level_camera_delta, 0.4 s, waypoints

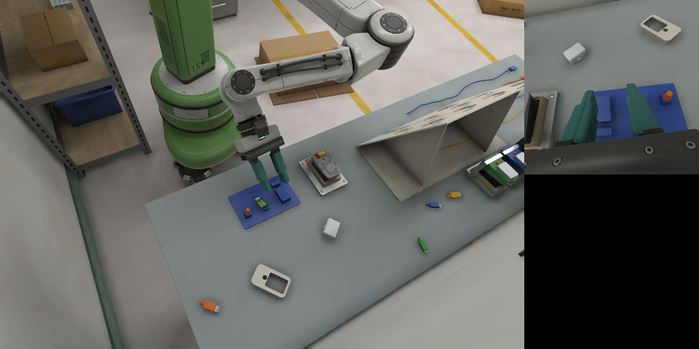R 71 623 360, 42 61 -67, -85 0 -53, 38. Camera 1499, 6 85 52, 100 -7 0

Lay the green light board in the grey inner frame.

R473522480497499498500
